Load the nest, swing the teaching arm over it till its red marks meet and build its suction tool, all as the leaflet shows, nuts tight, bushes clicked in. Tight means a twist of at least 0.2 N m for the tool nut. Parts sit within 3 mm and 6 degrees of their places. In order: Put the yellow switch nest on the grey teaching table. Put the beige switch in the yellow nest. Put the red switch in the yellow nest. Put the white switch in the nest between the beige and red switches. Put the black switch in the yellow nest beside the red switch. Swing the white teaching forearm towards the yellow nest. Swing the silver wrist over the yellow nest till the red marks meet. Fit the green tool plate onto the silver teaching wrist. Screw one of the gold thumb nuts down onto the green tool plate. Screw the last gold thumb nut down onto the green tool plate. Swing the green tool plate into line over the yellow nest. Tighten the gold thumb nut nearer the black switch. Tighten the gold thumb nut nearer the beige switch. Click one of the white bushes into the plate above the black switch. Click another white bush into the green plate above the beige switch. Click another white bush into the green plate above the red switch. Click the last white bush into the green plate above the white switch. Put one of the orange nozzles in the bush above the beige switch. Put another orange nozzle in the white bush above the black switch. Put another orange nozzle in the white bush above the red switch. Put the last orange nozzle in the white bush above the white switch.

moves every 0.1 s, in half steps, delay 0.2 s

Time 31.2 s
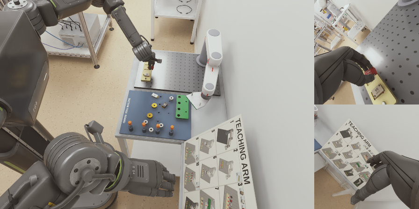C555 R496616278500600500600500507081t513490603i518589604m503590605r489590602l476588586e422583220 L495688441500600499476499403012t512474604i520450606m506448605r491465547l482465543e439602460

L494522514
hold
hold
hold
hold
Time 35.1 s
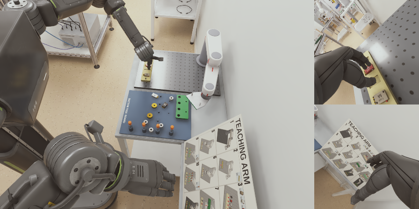C555 R496616278500600500600500507081t513490603i518589604m503590605r489590602l476588586e422583220 L493691444500600500490500401029t513482605i520441605m505441605r492466555l482467550e442603458

L524498369500536500500e563496429
L523498368500536500500e564486419
L521500372499536499500e561488414
L520500387497532500500e551486421
L516506407497526500500
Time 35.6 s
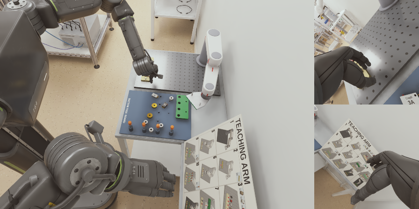C555 R496616278500600500600500507081t513490603i518589604m503590605r489590602l476588586e422583221 L498691419499600501467501406028t513482605i520441605m505441605r492466555l482467550e455601444

L510512438499518501500
L504518463
L500514483
L500508494
hold
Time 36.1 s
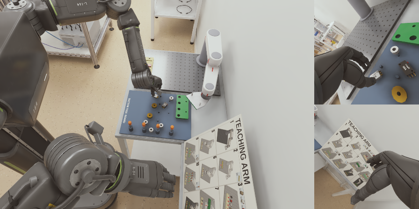C555 R496616278500600500600500507081t513490603i518589604m503590605r489590602l476588586e422583221 L501693401499600500451500413028t513482605i520441605m505441605r492466555l482467550e462601432

hold
hold
L497510503500504500500
L497518503500506500500
L497524503500506500500
L499524501t500496500i500503500m500503500
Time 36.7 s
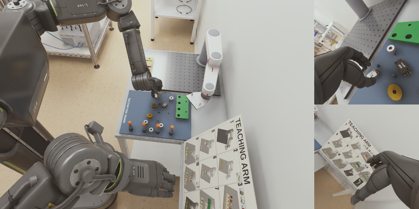C555 R496616278500600500600500507081t513490603i518589604m503590605r489590602l476588586e422583220 L501694400499600500450500413028t513482605i520441605m505441605r492466555l482467550e463602431

L499518501500500497500t500494500i500505500m500505500
Lt500494500i500505500m500505500
L499502501500498500500t500495500i500506500m500506500
L499500501500498500500t500495500i500506500m500505500
Lt500495500i500506500m500506500
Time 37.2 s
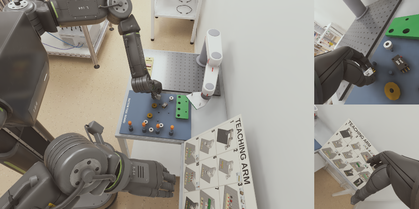C555 R496616278500600500600500507081t513490603i518589604m503590605r489590602l476588586e422583220 L501698400499600500449500414021t513478605i520444606m505444606r492466555l482467550e463605430

Lt500497499i500502499m500501499
Lt501492497i500503498m500503498r500500499
Lt501487496i499504498m500504497r500500497l500500498
L497492503t501486495i499506498m500506497
L497480503499500499500t501487496
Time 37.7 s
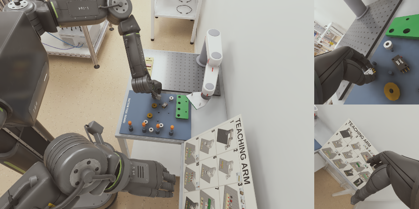C555 R496616278500600500600500507081t513490603i518589604m503590605r489590602l476588586e422583220 L501698400499600500449500414014t513475605i520449605m505448605r492466555l482467550e463605430

L497476506491506503500t501488496r500500498l500500498
L497480511477516514500i499507498r500500498
L495488521467530523500
L495492530460544530500r500500498l501499498e443500591
L495492538461560532500e436506592
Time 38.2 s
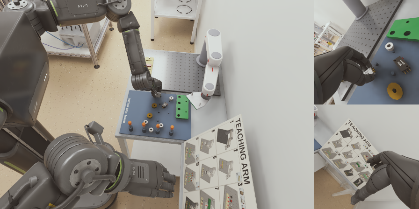C555 R496616278500600500600500507081t513490603i518589604m503590605r489590602l476588586e422583220 L501696401497600496447495415012t513473604i520448605m506448605r492467551l482467547e461603434

L493492545470574529500e440508576
L490490548480586522500r500499498l500500498e445506564
L488490548490590512500e449504554
L485490548494592506500
L486490546499592501500
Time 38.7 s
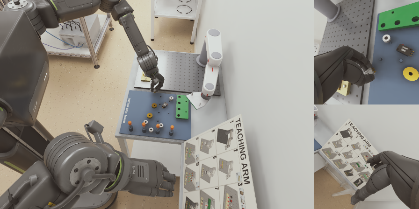C555 R496615278500600500600500507081t513490603i518589604m503590605r489590602l476588586e422583220 L499694407471594481422465447012t513474604i520449605m506448605r492466549l482466544e450602450

L483490546500592500500r500499499l500499499
L483490546500592500500e460502533
L483488546499592499500
L482490545499592499500
L482490545499592499500r499499500
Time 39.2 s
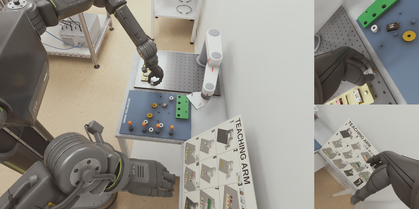C555 R496616278500600500600500507081t513490603i518589604m503590605r489590602l476588586e422583220 L496692417462593502408462504012t513474604i520449605m506448605r492465547l482465543e442602458

L482490545500592500500
L482490545500592500500
L481490546500592500500
L481490546496592496500
L479488548489592494500
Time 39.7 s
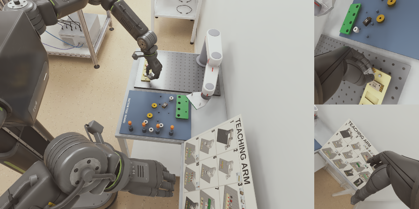C555 R496616278500600500600500507081t513490603i518589604m503590605r489590602l476588586e422583220 L494691426469593522425463554012t513474604i520449605m506448605r491464547l482465542e435602463

L479488550478592491500
L480488552464590488500
L480498549452582490500
L485512545446570493500e510538490
L491522531453550495500
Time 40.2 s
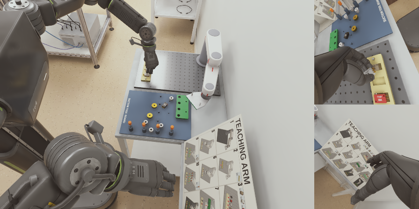C555 R496616278500600500600500507081t513490603i518589604m503590605r489590602l476588586e422583220 L490688437492596526477473593012t513474604i520449605m506448605r491464547l482465542e428605466

L497530517469530496500t502488497m499505498
L497526506
hold
L497506500
hold
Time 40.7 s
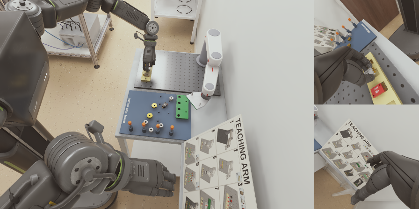C555 R496616279500600500600500507081t513490603i518589604m503590605r489590602l476588586e422583221 L489692442500600501508499600012t513474604i520449605m505448605r491464547l482465542e430612464

hold
hold
L497500500501502501500
L499500501501504501500
L499502501501506501500
L499502501
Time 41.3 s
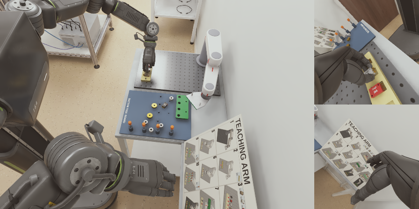C555 R496616278500600500600500507081t513490603i518589604m503590605r489590602l476588586e422583221 L489694442500600500510500600012t513473605i520448605m505448605r491464547l482465542e431612464

L497504500
L497504500
L499504499
hold
Lt501494498i499504499m500502499
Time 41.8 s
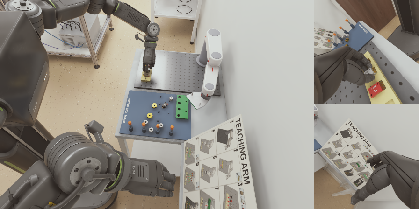C555 R496616278500600500600500507081t513490603i518589604m503590605r489590602l476588586e422583221 L489695443499600500512500599012t513473605i520448605m505448605r491464547l482465542e432613463

Lt499500500i500501500m500500501
Lt500501500i500499500m500499500
Lt500501500i500498500m500498500
L499500501t500502500i500497500m500497500
Lt500503500i500497500m500497500
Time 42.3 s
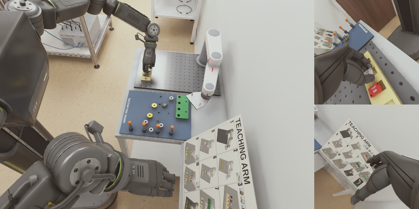C555 R496616278500600500600500507081t513490603i518589604m503590605r489590602l476588586e422583221 L489695442499600500512500599015t513475605i520448606m505448605r491464547l482465542e432613463

Lt500506500i500494500m500495500r500500501l500501503
Li500494500r500502505
Lt500505500r500501504l500502505
Ll500501503
Li499499500r500500502l500500502
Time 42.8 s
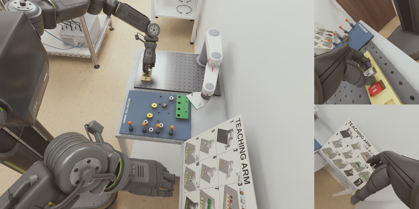C555 R496616278500600500600500507081t513490603i518589604m503590605r489590602l476588586e422583221 L489695443499600500512500599024t513479605i520442605m505443605r491465549l482466545e432613463

Lm501498501l501500501
Lt499500500r500500502l501500501
Lt500498500i500501500m501500500r500501503l501501502
Lt500492499i500504499m500503499r500501501l500500501
Lt501488498i500506499m499505499r500500498l500500498
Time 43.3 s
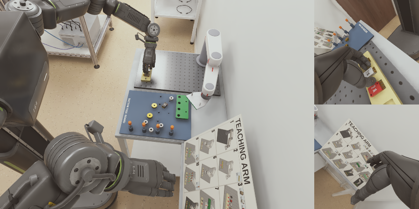C555 R496616278500600500600500507081t513490603i518589604m503590605r489590602l476588586e422583221 L489695443499600500512500599028t513482605i519440605m506442605r491466553l482467548e432613463

L499496499t501488497i500506499m499505498r500500498l501500498
L499482499t500496499i500501500m500500499l501500499
L499470496t500506501i500495501m500495501r500500502l500500501
L503472483499494499500t499512501i500492500m500492501l500500502
L512484464499490499500i500493500m500493501
